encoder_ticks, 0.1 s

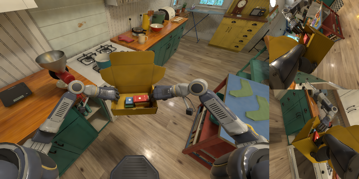R joints 66 56 -80 110 89 -66 -67, 438 -119 205, 40 18 -90, -8 98 16, 4, tips 15 37 124, 24 55 125, 7 56 125, -10 43 56, -22 42 51. L joints 62 45 -72 99 86 -74 -81, 462 127 165, 39 -22 -89, 15 97 -18, 3, tips 12 -37 122, 23 -56 125, 6 -54 127, -13 -53 124, -27 -56 109. Torso joints 680. Base. Head 0 49. Camera 105 1 678, 65 0 -76, 0 -100 0
2801,2688,1141,3300,3058,1297,1288,4,15,37,124,24,55,125,7,56,125,-10,43,56,-22,42,51,2748,2563,1225,3179,3025,1203,1128,3,12,-37,122,23,-56,125,6,-54,127,-13,-53,124,-27,-56,109,680,0,0,2048,2048,2609

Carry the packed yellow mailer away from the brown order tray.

2801,2690,1143,3296,3061,1295,1286,0,20,64,112,19,35,115,5,43,118,-10,43,56,-21,41,52,2745,2566,1227,3173,3026,1203,1125,0,14,-66,108,19,-36,115,5,-41,121,-12,-49,122,-27,-56,109,680,19,-3,2034,2047,2609
